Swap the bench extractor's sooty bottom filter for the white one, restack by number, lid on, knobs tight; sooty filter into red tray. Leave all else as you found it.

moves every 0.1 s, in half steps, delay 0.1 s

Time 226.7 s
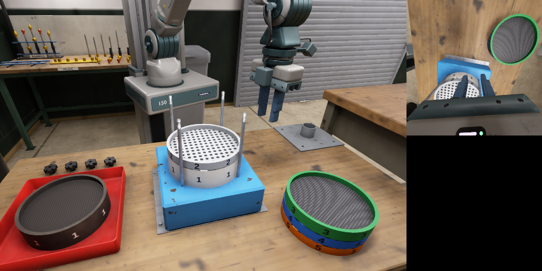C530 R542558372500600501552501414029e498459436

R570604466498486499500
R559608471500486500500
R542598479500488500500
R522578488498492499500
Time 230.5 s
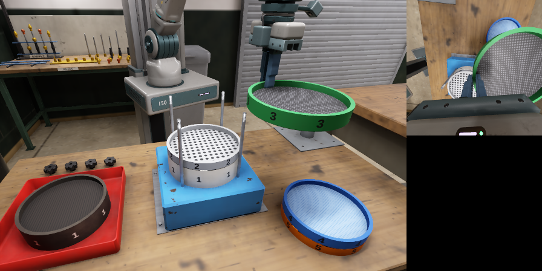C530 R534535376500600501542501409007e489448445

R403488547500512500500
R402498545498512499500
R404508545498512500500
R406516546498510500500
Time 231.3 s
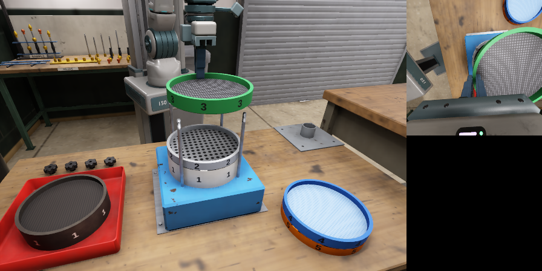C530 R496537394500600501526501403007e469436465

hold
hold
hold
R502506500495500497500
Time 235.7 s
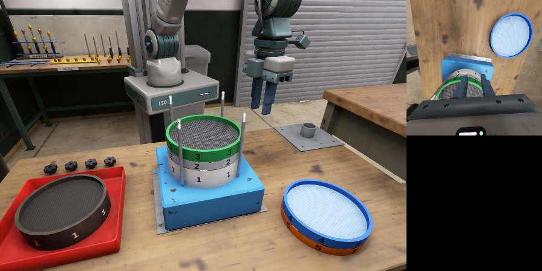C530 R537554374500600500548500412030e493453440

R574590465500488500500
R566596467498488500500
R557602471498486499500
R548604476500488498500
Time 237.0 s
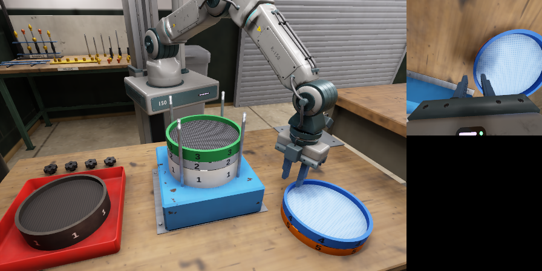C530 R560598363500600500563500423030e514491420

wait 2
R500518500
R500534500
R500532498
R501516498
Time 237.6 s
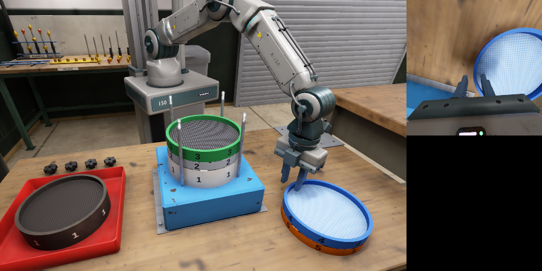C530 R560602363500600501563500423030e514493419

hold
hold
R500500500498500500470
R498500500
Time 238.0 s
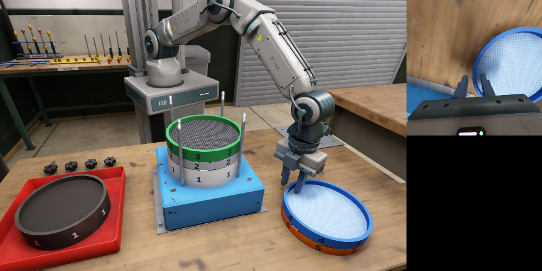C530 R560603363500600500563500423030e515495419

hold
hold
R500500500
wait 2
R500480500
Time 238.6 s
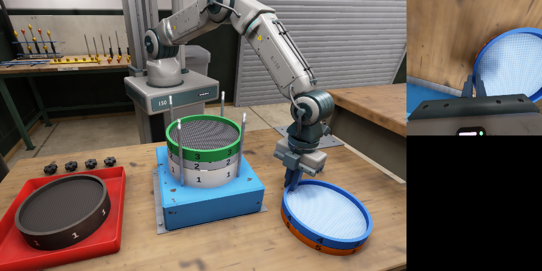C530 R560603363500600500563500423006e515494419

R500456500
R500422500500504500500
R496396501500510500500e488438526
R492382502500512500500e483430531
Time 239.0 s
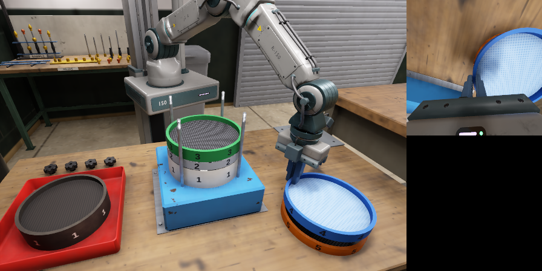C530 R560595363500600500563500422006e514489421

R489382505500512498500e479432532
R484384508500512498500e473434532
R476384512500512500500e469434533
R467388515500512500500
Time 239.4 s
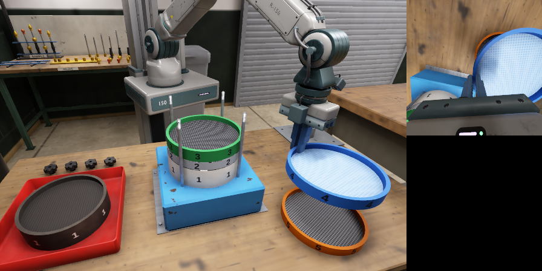C530 R558570365500600500555500417006e509474428

R459392517500512500500
R448400523500512500500
R437408530500512500500
R424420535500512500500
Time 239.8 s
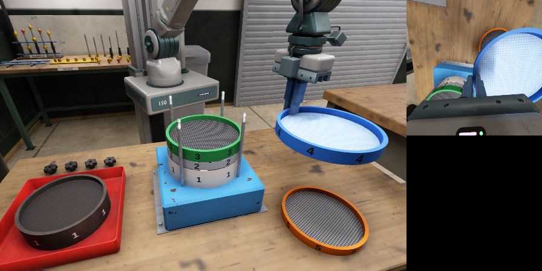C530 R549547368500600500548500412006e500460436

R415432540500512500500
R408450544500512500500
R401468548500512500500
R397486549500512500500
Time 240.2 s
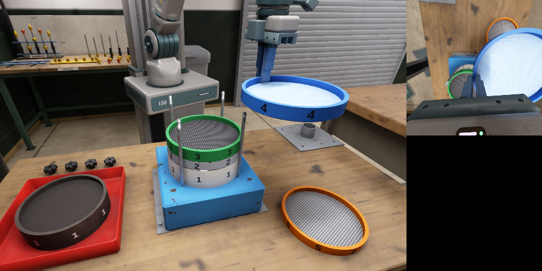C530 R531532377500600500539500408006e487446448

R395500551500512500500
R397514551500512500500
R401526548500510502500
R415534540500510502500
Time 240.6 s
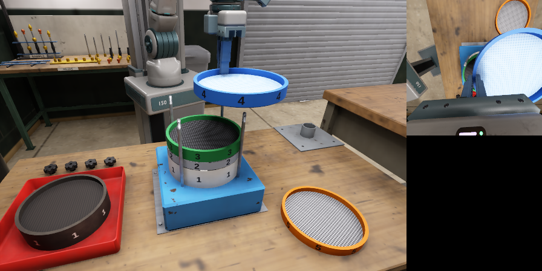C530 R509532388501600500531500405006e474438460

R434534531498508500500
R463522517498504500500
R487506507
hold
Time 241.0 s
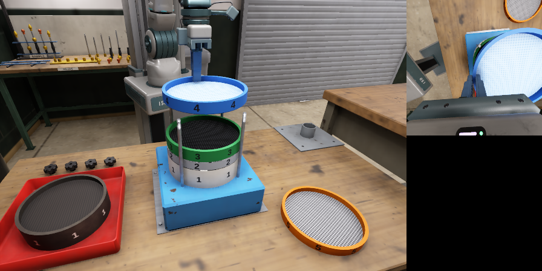C530 R495539394500600500526500403006e468435465

hold
hold
hold
R502508500
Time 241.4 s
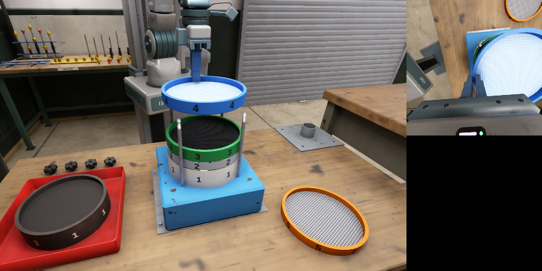C530 R495539395500600500526500403006e468435465

R504516499
R504522499
R502522500
R500524500
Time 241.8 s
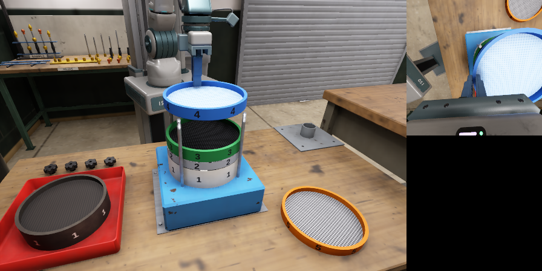C530 R495543394500600500526500403006e469436464

R500530500
R500540500
R500550500
R498556500
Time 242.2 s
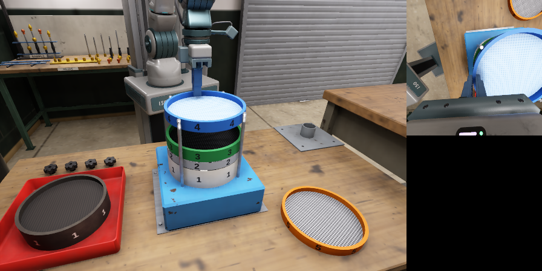C530 R495550394500600500526500403006e472437460

R498554500e526514471
R498542500
R501524498
hold
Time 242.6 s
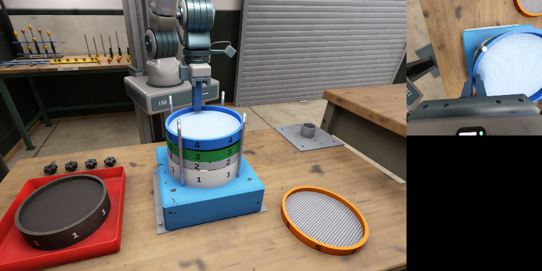C530 R495560394499600500525500403006e476440454

hold
hold
R500500500500500500500
hold
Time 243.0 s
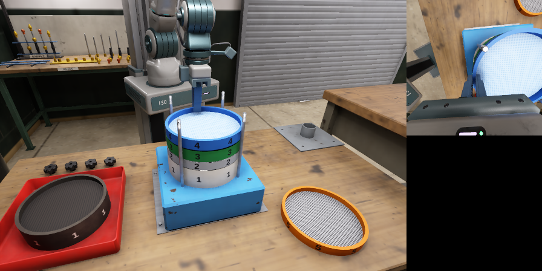C530 R495560394499600500526500403006e477440454

hold
hold
R500500500500500500500
hold
hold
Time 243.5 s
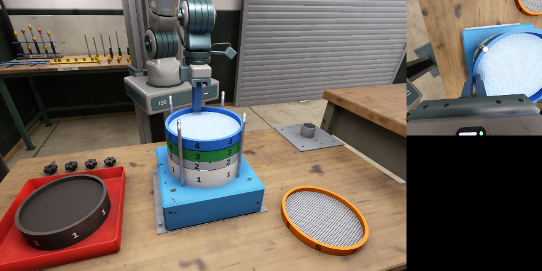C530 R495560394498600500526500403006e477440454

hold
R500498500500500500524
R500500500
hold
hold
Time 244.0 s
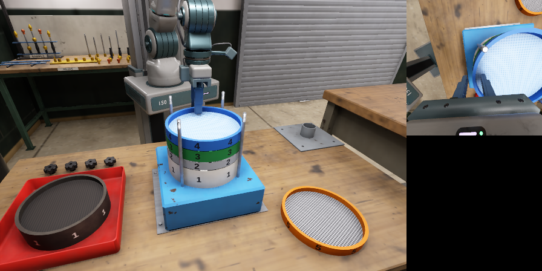C530 R495560394498600500526500403030e477440454

hold
R500488500500500498500
R500468500501502496500
R511438495501498498500
R528410487500492500500
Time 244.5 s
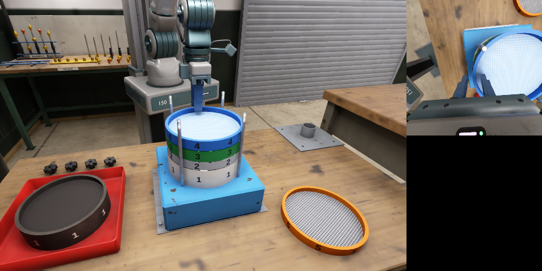C530 R495557394500600500525500403030e475439456

R555412474500488500500
R581438461500486500500
R601476450500486500500
R610504446500488500500
